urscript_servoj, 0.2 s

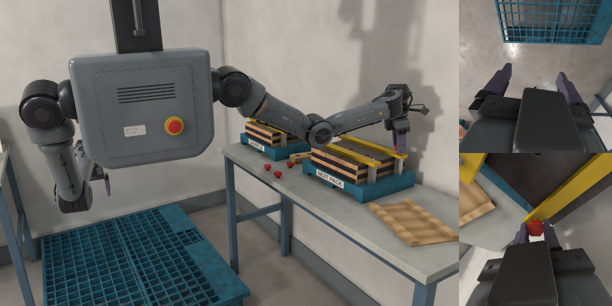R joints 5 53 92 55 -35 -98 -125, 91 -920 1028, 3 -21 -98, 92 -37 11, 32. L joints 17 -1 -5 86 3 -102 2, 525 214 848, 0 0 -100, 0 -100 0, 94. Torso joints 483. Base. Camera -973 68 1501, 90 -27 -34, -30 -95 -5
servoj([0.0895, 0.9329, 1.5995, 0.9556, -0.6097, -1.7032, -2.1792]) # right
rq_move(168) # right
servoj([0.2880, -0.0128, -0.0813, 1.4980, 0.0518, -1.7863, 0.0310]) # left
rq_move(0) # left
set_torso([0.483])
set_base([0.000, 0.000, 0.0000])

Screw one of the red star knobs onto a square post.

servoj([0.0841, 0.9377, 1.5981, 0.9434, -0.6066, -1.6932, -2.1797]) # right
rq_move(195) # right
